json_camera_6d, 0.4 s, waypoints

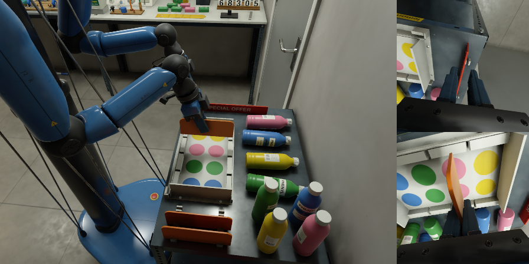R 19 -15 796, 35 70 62, 12 -70 71, 8. L -29 -165 947, 36 69 63, 12 -70 71, 22. Base. Camera 1517, -2 -71 -70
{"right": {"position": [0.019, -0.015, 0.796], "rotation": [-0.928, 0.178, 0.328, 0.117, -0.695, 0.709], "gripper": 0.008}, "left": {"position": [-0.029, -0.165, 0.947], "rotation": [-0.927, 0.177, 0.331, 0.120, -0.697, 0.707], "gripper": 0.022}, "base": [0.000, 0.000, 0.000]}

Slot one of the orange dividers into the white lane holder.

{"right": {"position": [0.022, -0.008, 0.841], "rotation": [-0.928, 0.177, 0.327, 0.115, -0.700, 0.705], "gripper": 0.000}, "left": {"position": [-0.029, -0.165, 0.947], "rotation": [-0.927, 0.177, 0.331, 0.120, -0.697, 0.707], "gripper": 0.022}, "base": [0.000, 0.000, 0.000]}
